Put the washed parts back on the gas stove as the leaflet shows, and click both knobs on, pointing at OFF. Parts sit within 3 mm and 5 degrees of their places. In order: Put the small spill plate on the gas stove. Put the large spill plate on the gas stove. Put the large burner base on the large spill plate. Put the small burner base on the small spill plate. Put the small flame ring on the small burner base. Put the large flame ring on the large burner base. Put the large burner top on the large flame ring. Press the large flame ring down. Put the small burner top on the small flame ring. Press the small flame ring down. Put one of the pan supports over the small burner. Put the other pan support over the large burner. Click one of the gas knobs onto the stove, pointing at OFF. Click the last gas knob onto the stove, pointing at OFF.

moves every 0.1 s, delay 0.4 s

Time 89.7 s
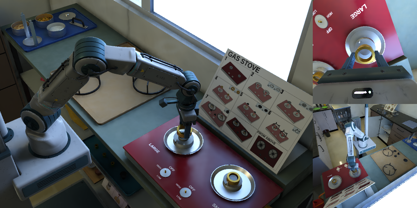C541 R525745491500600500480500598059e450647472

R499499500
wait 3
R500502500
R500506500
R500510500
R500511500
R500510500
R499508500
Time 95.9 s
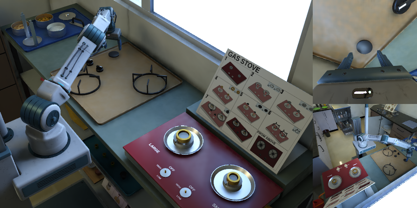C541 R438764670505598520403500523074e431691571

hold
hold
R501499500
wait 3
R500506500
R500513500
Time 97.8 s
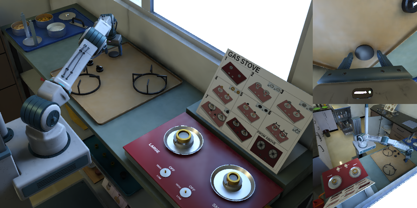C541 R438773670505598521403500523074e431695573

hold
hold
hold
hold
R501488498e503495498
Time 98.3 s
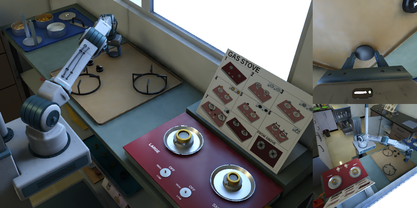C541 R438773670505598521403500523059e431695573

R503477494500501500500e506486493
R510471481500503500500
R517473467500505500500
R522480457500507501500
R524487452500508501500
R524492451499507500500
R524492451499507500500e516469463
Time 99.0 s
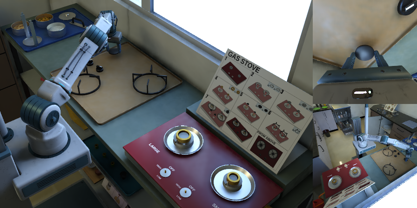C541 R440766667506598520403500525059e434689569

R524492451500508500500
R525492451500508500500
R524492451500507500500
R524492451500507501500
R525492450499508501500
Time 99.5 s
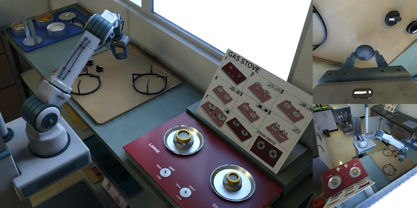C541 R452759642508598519407500538059e444668550

R525492451499508500500e502481465
R524493452500507500500
R524493451500507500500
R525492450500508500500
R525492451500508500500
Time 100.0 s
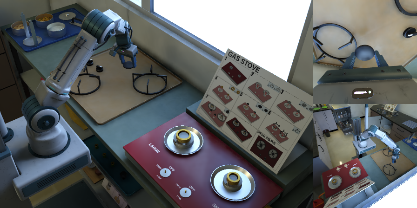C541 R465756615510598518414500551059e446654530

R524492451499508500500
R524492451499507500500
R524492451500507500500e495491469
R525493451500508500500e495492470
R525493451500508500500e494493473
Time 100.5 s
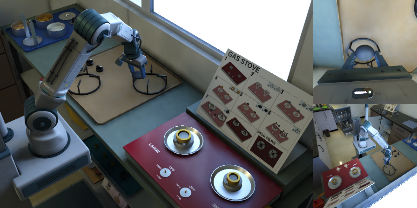C541 R478752589513598517422500562059e445645512

R524493452500507500500
R525492451500507500500
R525492450499508500500
R525493451499508500500
R525493451500508500500
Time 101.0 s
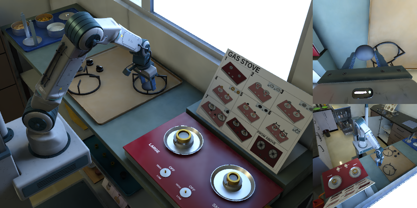C541 R490749563515598515431500573059e441640496

R524493451500508500500
R524492450500508500500e498501478
R524492451500507499500e499502478
R525493450500507500500
R525493451499508500500
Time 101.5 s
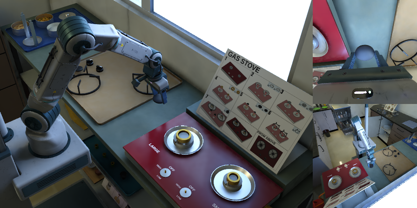C541 R503745537517598512442500581059e438638485

R525493452499508500500
R523493452500507500500
R522495455500507499500
R515503468500505499500
R508510484500503500500
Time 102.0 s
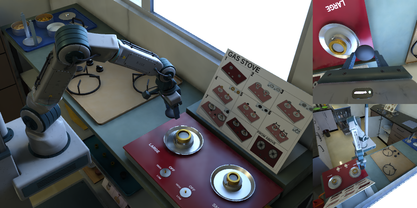C541 R516741510518598510454500589059e437639474

R504508494
hold
hold
hold
hold
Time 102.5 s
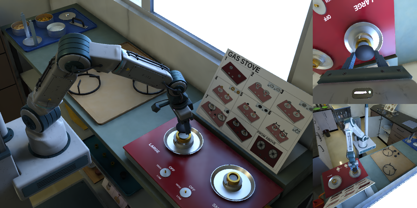C541 R526742491519598508464500593059e440642467

R499500500
hold
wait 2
R500503501
R499507501e503504496
R499511500
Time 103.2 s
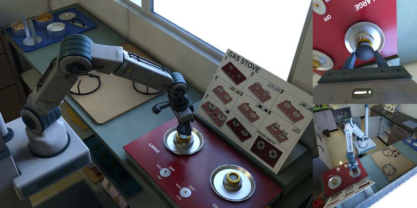C541 R526742491519598508464500593059e440642467

R500512499
R500511500
R500510500
hold
hold
R500500501
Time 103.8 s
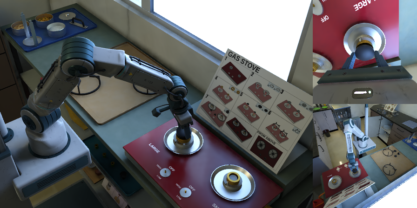C541 R526747491519598508464500593059e442644466

hold
R500501500500500500513
hold
hold
hold
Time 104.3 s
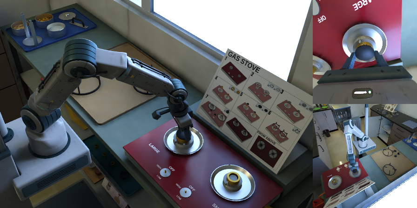C541 R526749491519598508464500593059e444645466

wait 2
R496489504
R491480510500499500500
R479484522500497500500
R469495533500496500497
R463502541500496500500
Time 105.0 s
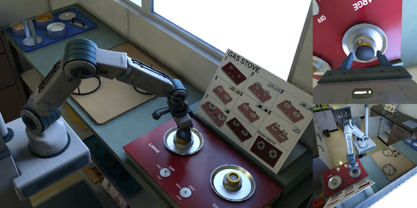C541 R526749491519598508464500593072e443644466

R461503542500496500500
R462504542500496500500
R462504542500495500500e486491517
R461504542500495500500
R461504540500496501500
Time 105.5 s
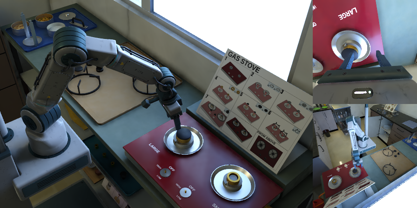C541 R514745504519598509459500591069e435638473

R462503542500496501500
R462504542500495500500
R461504542500495500500
R461504541500496501497
R462504542501496501500
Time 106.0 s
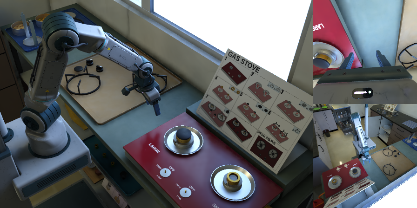C541 R493747526519598510452500588069e427633484

R462504541501495500500e498500515
R462504541500495500500
R461504542500495500500
R461504542500496500500
R461504542500496501500
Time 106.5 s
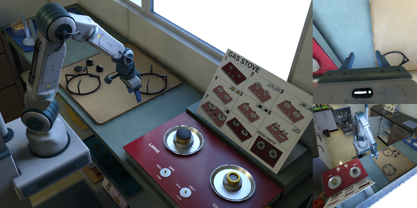C541 R473749549517598511445500584066e422631494

R462505541500495501500
R463505541501495500497e506508525
R461504542501496500500e506509527
R461504542500496500500
R462504542500495500500
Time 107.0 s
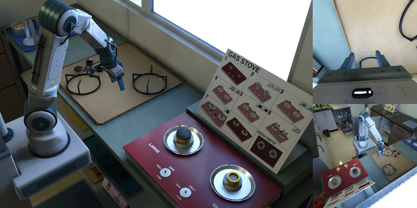C541 R451751573516598512438500578066e422633508

R462504541500495500500
R462504541500496500500
R462504541501496500500
R461504541501495500500e498518534
R462504541500495500497
